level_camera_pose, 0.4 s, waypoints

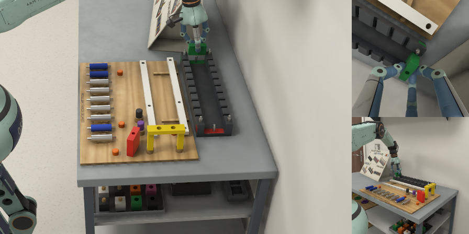R 131 1016 1633, 19 98 -7, -10 9 99, 12, tips 0 -19 147, 7 9 143, -6 9 143. Base. Camera 1951, 4 63 78, 100 -6 0
R533754658519598493490509599012t500500500i500500500m500500500 B500500500

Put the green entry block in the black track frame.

R533762658519598492490510599000t500517492i492491494m507491494
